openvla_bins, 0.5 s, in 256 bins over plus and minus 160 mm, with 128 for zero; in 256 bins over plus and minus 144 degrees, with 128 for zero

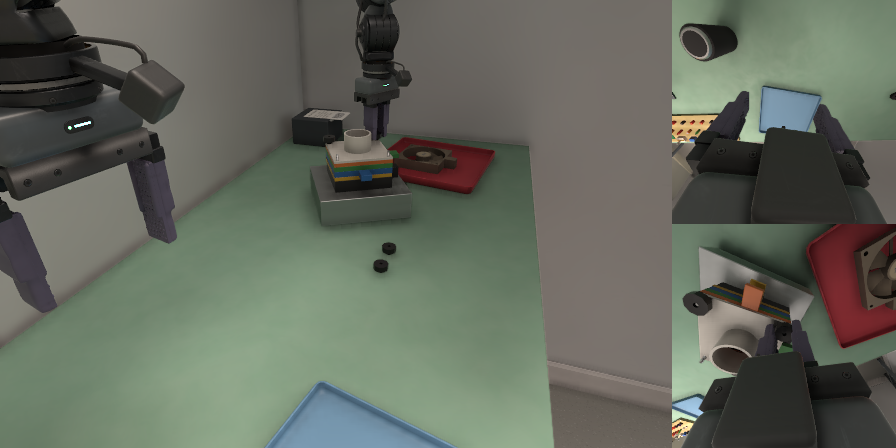R 91 -210 975, 2 87 49, 75 -34 57, 24. L -182 24 337, 2 87 50, 53 -43 73, 94. Base. Camera 453, -2 -87 -50

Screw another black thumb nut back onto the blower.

128 127 128 128 128 128 92 128 128 128 128 128 128 255 128 128 128
